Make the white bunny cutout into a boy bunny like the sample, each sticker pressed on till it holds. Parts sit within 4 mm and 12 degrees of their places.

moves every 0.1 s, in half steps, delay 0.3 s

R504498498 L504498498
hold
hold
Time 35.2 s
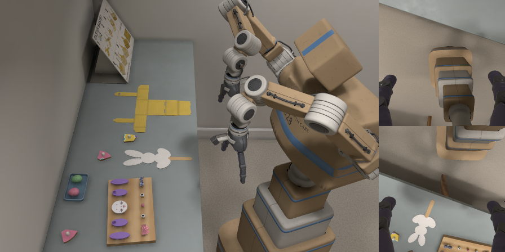C542 R548762560500600500535500406126t500426646i500574647e551682614 L546754485500600500465500594126t500575646i500426647e600680464

R502498500
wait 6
B500499497
B502497489
B504493477
B505489466
B506486456
B508484446
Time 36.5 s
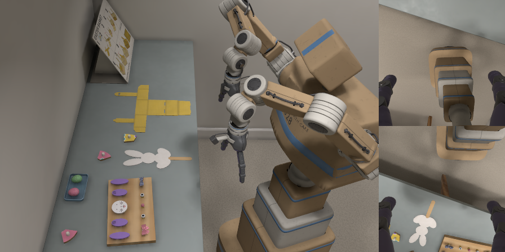C542 R548762562500600500532500405126t500426646i500574647e552682618 L544754487500600500468500595126t500575646i500426647e596680467

B509481439
B510478431
B510477427
B511476423
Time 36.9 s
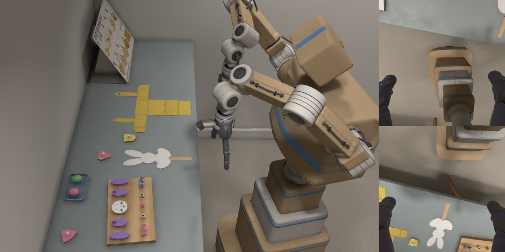C542 R547762576500600500521500402126t500426646i500574647e557682630 L534754502500600500479500598126t500575646i500426647e585680474

R504496499 B511476421
B511475420
B511476423
B511477426
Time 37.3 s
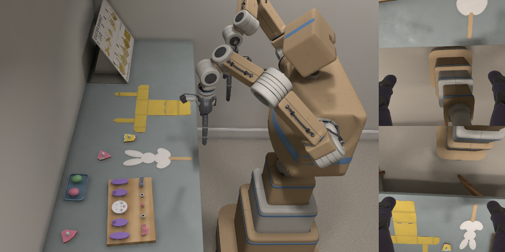C542 R550762602500600500499500400126t500426646i500574647e572682652 L521754532500600499500501600126t500575646i500426647e565680494

B510478431
L503498496 B509480438
B508483445
B506486454
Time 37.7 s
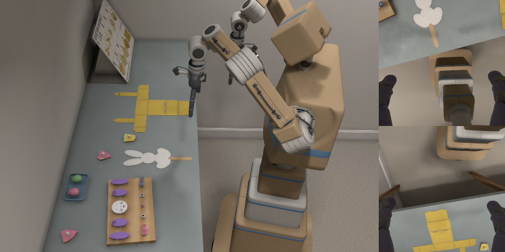C542 R559762628500600500476500403126t500426646i500574647e592682672 L515754567500600499524501597126t500575646i500426647e549680520

B505489464
B504493476
B502496488
hold
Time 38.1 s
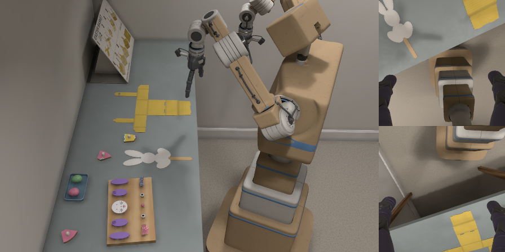C542 R570762645500600500460500408126t500426646i500574647e609682683 L516754592500600499540501592126t500575646i500426647e541680540

hold
hold
hold
hold
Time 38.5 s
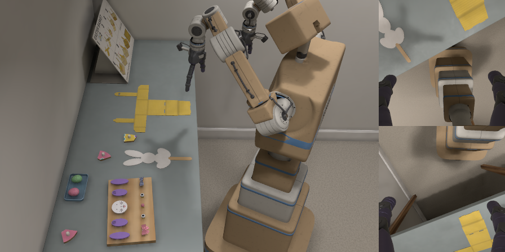C542 R573762650500600500456500410126t500426646i500574647e614682685 L517754599500600499544501590126t500575646i500426647e539680546

L493504480501498502500t500488500i500512500
L484512456501496502500
L472520430503494503500t500489500i500511500
L464524415504492505500t500493499i500510499
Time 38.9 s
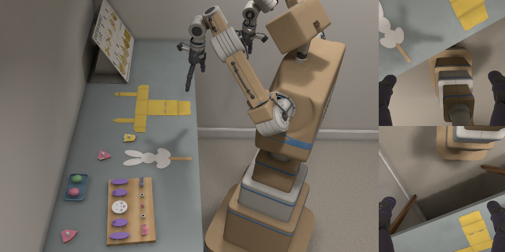C542 R573762650500600500456500410126t500426646i500574647e614682685 L517754599500600499544501590126t500574646i500426647e538680545

L461528407502490506500t500494500i500511500
L459530406502488506500t500494500i500511500
L458530404502490506500t500494500i500512500
L460530403501490507500t500493500i500512497
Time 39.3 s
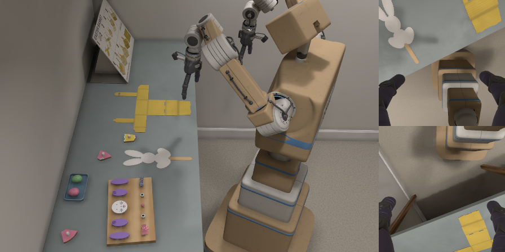C542 R573762649500600500456500410126t500426646i500574647e614682685 L510759584497600502539499592102t500560646i500442647e529681527

L461528405501490507500t500493500i500512493
L459528406501490507500t500492500i500512487
L458530404500490506500t500492498i500511486e494522429
L459530406500490506500t500492495i500510490e500524432
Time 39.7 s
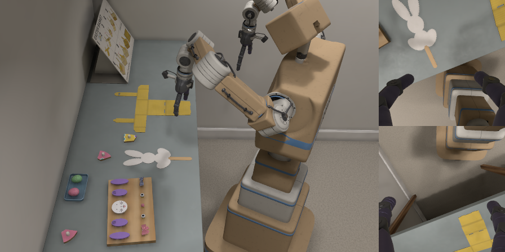C542 R573762649500600500456500410126t500426646i500574647e614682685 L502765566493600503533499594083t500553646i500454646e525684513

L461528407501490507500t500492491i500510495e501528433
L459528406501488507500t500491489i500505499
L458528407501488507500t500489489i500505500
L459530406499490508500t500490492i500503500
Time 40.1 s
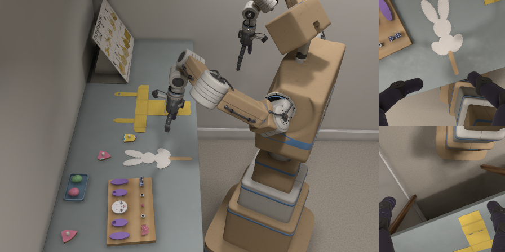C542 R573762649500600500456500410126t500426646i500574647e614682685 L491773543488599503525500597055t500542643i500470631e524691492

L461528407499490508500t500492496e506548442
L461528407501490507500t500494499e509550445
L459530406501490507500t500495500
L459528409499490508500t500499499i500507497
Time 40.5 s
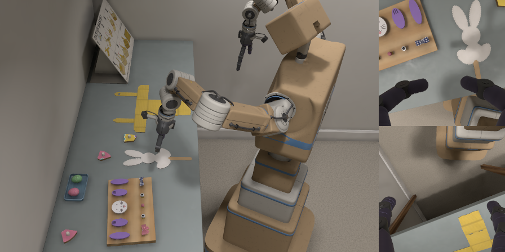C542 R573762649500600500456500410126t500426646i500574647e614682685 L483779526484599504518499598039t500531632i500475631e525697481

L459526409498488507500t500498500i500501500e508544467
L458528407498488507500t500499500e507552468
L458530407499490508500i500497501e508550472
L459528409498490510500e507540481
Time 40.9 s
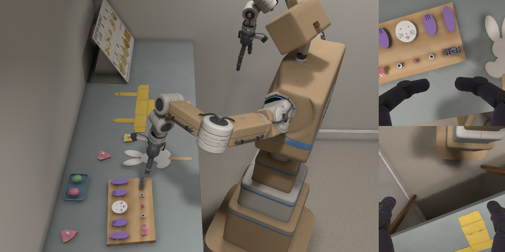C542 R573762649500600500456500410126t500426646i500574647e614682685 L474786506479598503511499599030t500525630i500477630e528708469

L459526409498490510500e502536487
L459526409499488508500e498530494
L459532412499488508500e490526503
L460538416498490510500
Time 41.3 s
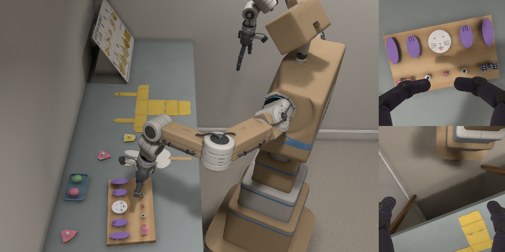C542 R573762649500600500456500410126t500426646i500574647e614682685 L464793485475597501503499600029t500524630i500478630e530718462

L466546429498490510500
L476550447499490508500
L484546469498492507500
L492534491
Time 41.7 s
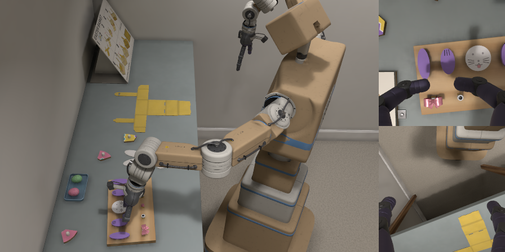C542 R573762649500600500456500410126t500426646i500574647e614682685 L455801465470595499495500600030t500523630i500477630e529724462

L498516501500498503500
hold
hold
hold
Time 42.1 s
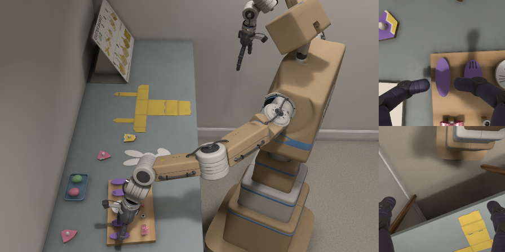C542 R573762649500600500456500410126t500426646i500574647e614682685 L451812457467594496489500599030t500523630i500477630e527728464

hold
L503494503
L504492505
hold
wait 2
